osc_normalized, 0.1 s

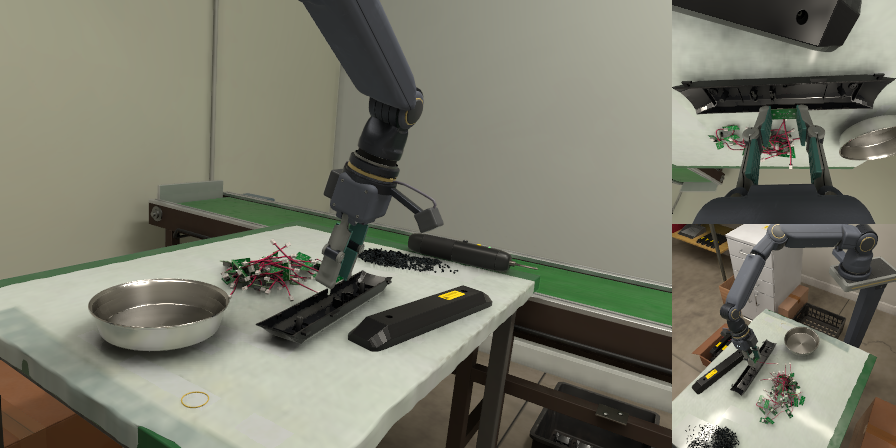R 592 169 59, -19 19 -96, -70 -71 0, 31. Camera 407 -451 261, 27 94 -21, 96 -26 8

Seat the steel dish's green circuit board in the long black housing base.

[-0.029, -0.034, -0.005, 0.068, 0.073, 0.000, 0.99]
